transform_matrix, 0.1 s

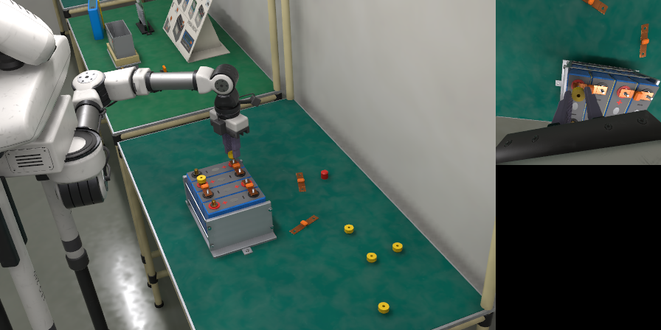R 575 310 171, -1 -1 -100, 64 -77 0, 23. Base. Camera 643 -1204 1160, -2 82 -57, 100 -4 -8
matrix: 0.769 0.639 -0.007 0.575 0.639 -0.769 -0.005 0.310 -0.008 0.000 -1.000 0.171; gripper: 0.023
base: 0.000 0.000 0.000

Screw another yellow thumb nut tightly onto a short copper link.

matrix: 0.769 0.639 -0.006 0.575 0.639 -0.769 -0.005 0.311 -0.008 0.000 -1.000 0.166; gripper: 0.000
